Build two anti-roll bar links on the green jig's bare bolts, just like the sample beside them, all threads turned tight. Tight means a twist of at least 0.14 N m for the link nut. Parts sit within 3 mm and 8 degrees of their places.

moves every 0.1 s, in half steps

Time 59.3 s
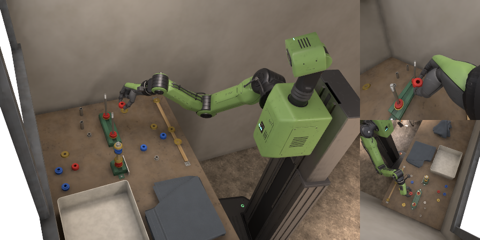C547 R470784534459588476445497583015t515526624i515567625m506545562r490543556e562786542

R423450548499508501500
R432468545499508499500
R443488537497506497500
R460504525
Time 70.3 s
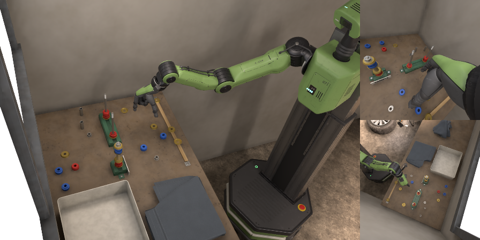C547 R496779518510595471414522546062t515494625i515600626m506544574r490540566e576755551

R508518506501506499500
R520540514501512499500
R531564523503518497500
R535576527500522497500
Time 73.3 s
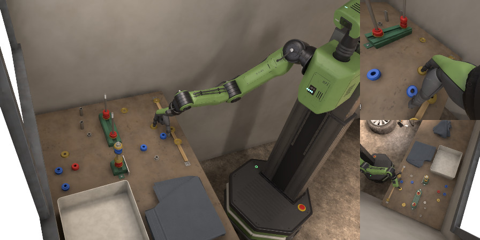C547 R516823533499595470436523573062t515494625i515600626m506544574r490540566e595786569

hold
R501502499
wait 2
Ri499499499
hold
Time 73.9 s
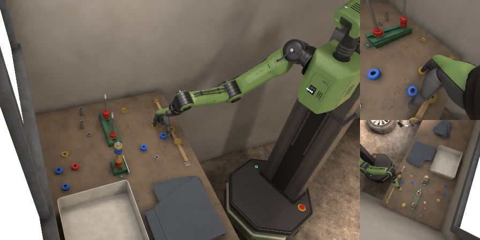C547 R516823533499595470436523573062t515494625i515599625m506544574r490540566e595786569

hold
Ri500501500
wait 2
R500502500
hold
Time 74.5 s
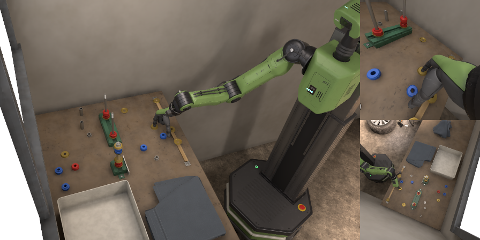C547 R516823533499595470436523573062t515494625i515599625m506544574r490540566e595786569

hold
hold
Ri501500501
hold
R501502499
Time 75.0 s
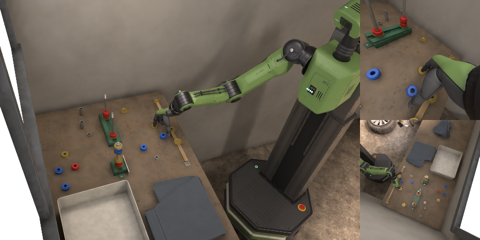C547 R516823534499595470436523573062t515494625i515599626m506544574r490540566e595786569

hold
hold
hold
R503502489500494500500i499500500
R504502479500488500500
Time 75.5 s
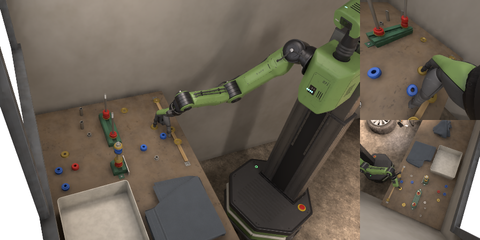C547 R517824533500595470434522571063t515494625i515600626m506544574r490540566e595786569

R504502467500482500500
R503502463500480500500i500499500
R503502455500476500500
R504502448500472500500i500499499
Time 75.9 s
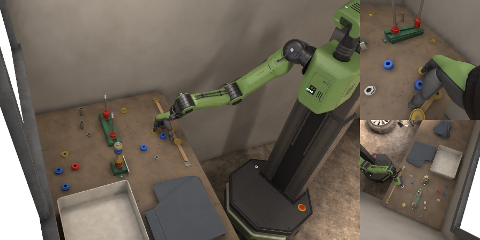C547 R518823525504595470423522560061t515494625i515597626m506544574r490540566e596787566

R509502443500472500500i500501499
R511502446500472500500i500503498
R521502448500474500500i501505497
R530502451500476500500i501507496
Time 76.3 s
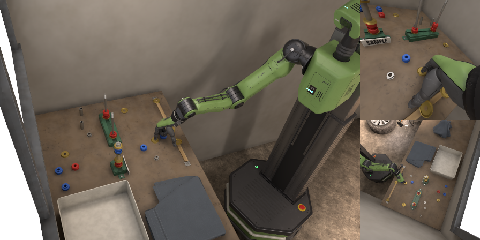C547 R521823515510595472413522544062t515494625i515598626m506544574r490540566e598788561

R541504451499474499500i501507496
R547502448500472500500i500506497
R551500446500470500500i500503499
R551500449500470500500i500500501
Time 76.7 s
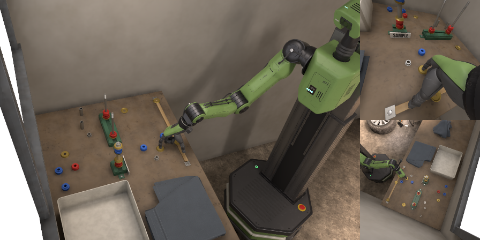C547 R531824505516595474406522526065t515494625i515605622m506544574r490540566e603791557

R551500452500470500500i500498502
R551500449500470500500i500497502
R551500449500470500500i500496502
R550502451500470500500i500496502
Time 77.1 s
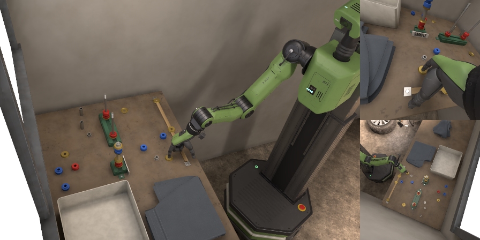C547 R542824496520595478403522504064t515494625i515603624m506544574r490540566e609794553

R550502451501470499500i500496502
R547502453501472499500
R544502459500474500500i500496501
R541502465500476500500i500496501
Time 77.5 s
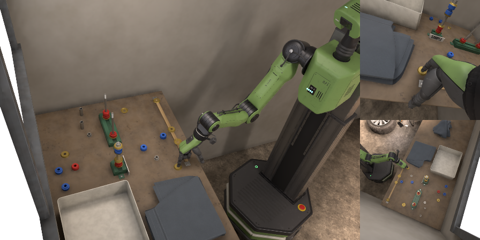C547 R551824488524595483404522485062t515494625i515599626m506544574r490540566e614796548

R540502475500480497500
R540502483500484497500
R544502493499488499500i500499500
R549502502500488500500
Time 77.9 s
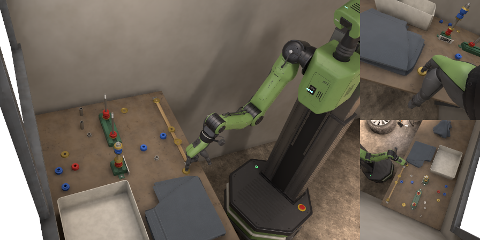C547 R559824486526595485406522475062t515494625i515598626m506544574r490540566e620798546

R558502510501488499500
R562502514501486499500
R557502517500488500500i500500499
R549502516500490500500
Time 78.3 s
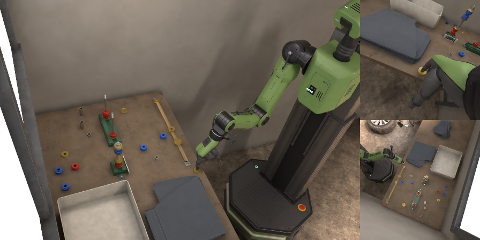C547 R571824489527595488408522466062t515494625i515598625m506544574r490540566e628802549

R538502513501494499500
R527500510501496499500
Ri500500501
R506500500i500500501
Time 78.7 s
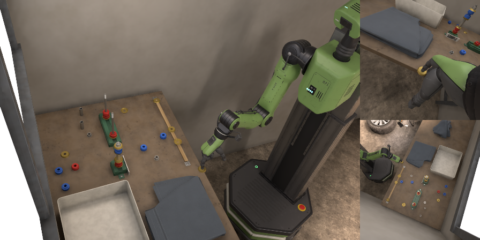C547 R575824491528595489409522464062t515494625i515599625m506544574r490540566e633804551

R501496499i500500501
R501492499
R500486497
R500482497500500500500
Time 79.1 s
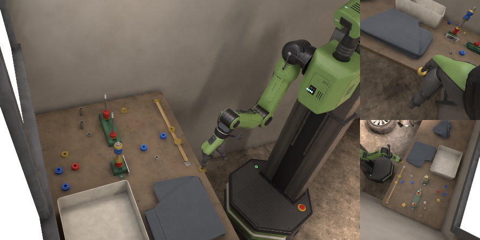C547 R576822491528595489410522464062t515494625i515599626m506544574r490540566e633803551

hold
R500496500
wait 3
R494498497497500506500t500504500i500498500
R487498493491500511500t500510499i500490498
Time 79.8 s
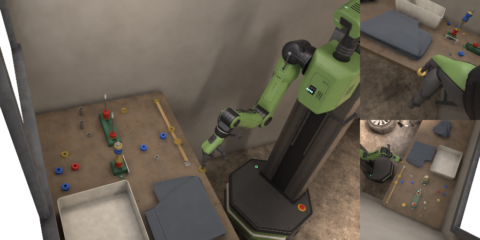C547 R575821491527595488409521463061t515495625i515599626m506544574r490540566e632803550

R480498491486502517500t500511496i500490497
R476498490486502520500t500511492i500490493
R473506490484504518500t501512484i501488483
R469518489484504518500t501510486i501489485
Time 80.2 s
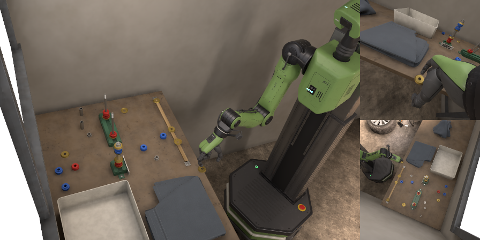C547 R570821488515596478407506463038t516510617i515583618m506544574r490540566e634804554

R470526487487504516500t501508492i501494493
R475526489489504511500t499507497i500496500m500500499r500500499
R482520490491504508500t500501498i500499499m500500501r500499500
R487514493494502506500t499501500i500498499m500500499
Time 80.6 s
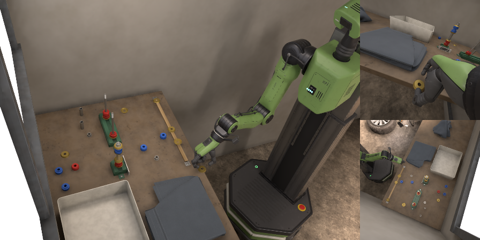C547 R564826485506595470406495466025t516519608i516575610m506544574r490540566e636805556

Rt501509498i502490496m500500498r500500498
R499502499499500501500t500502499i500498498m499500500r500501500
Rt501499499i500502499m500500501
hold
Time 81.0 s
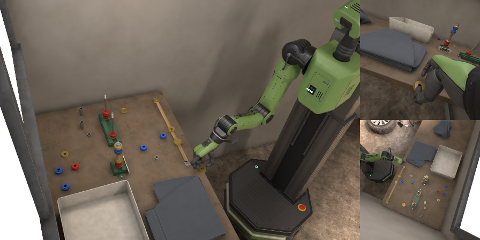C547 R564826485504595468406493466021t516522607i517572607m506543574r490541565e636805557

Rt500497500r500500501
hold
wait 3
R501498501
hold
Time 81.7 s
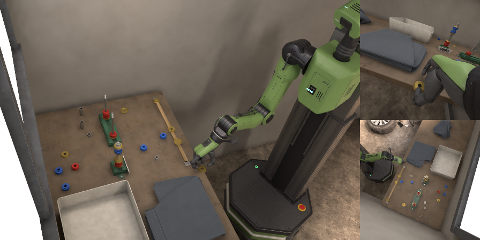C547 R564826485504595468406493466025t516519607i516575608m506544574r490541566e636805557

hold
hold
R499514501
R500526503
R501528504
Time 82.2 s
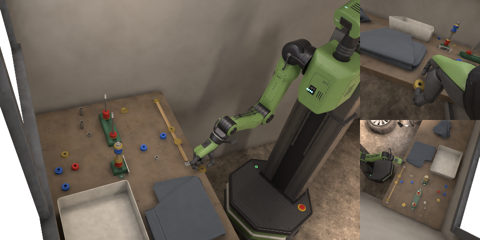C547 R564829485504595469406493466025t516519607i516575608m506544574r490541566e636806558

R501520504
R500510503
hold
R500500500500500500500
hold
R500500500t500504500i500496500
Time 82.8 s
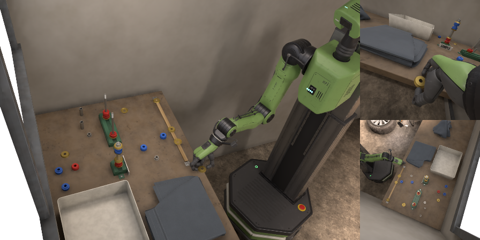C547 R564831486504595469406493466025t516519607i516575608m506544574r490541566e637806558

Ri501495500
Rt501504500
Ri501495500
Ri500496500
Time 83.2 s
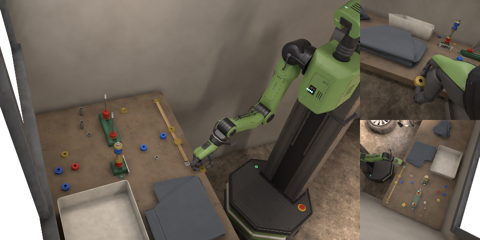C547 R564832486504595469406493466019t517523607i517570608m506544574r490541566e637806559

Rt500502500
Rt499500499i500499499
Rt499501499i500499499m500500497r500500497
Rt500503499i501497499
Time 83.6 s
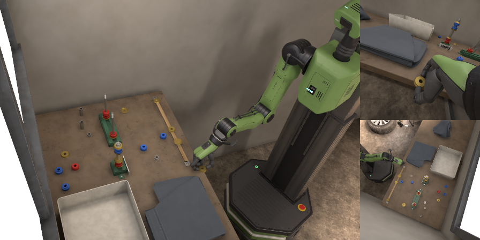C547 R564831486504595469406493466019t517523606i517569607m506544574r490541566e637806559

Rm500500497r500500497
Rm500500497r500500497
R504502501t500502499m500500497
R510502504
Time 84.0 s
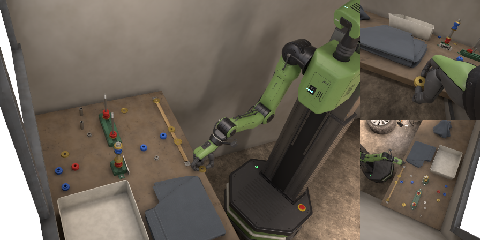C547 R564831486504595469406493466018t517523607i518569608m506544569r490541562e637806559

R514502506
R514502506500498500500
R508504503499498504500
R501504501497498508500
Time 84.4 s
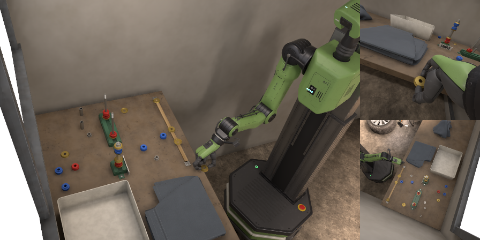C547 R566831487503595468407492465018t517523607i518569608m506544568r490541561e640806560

R500508500494496511500
R500508500494496514500
R500510500496496510500
R500508500496498507500
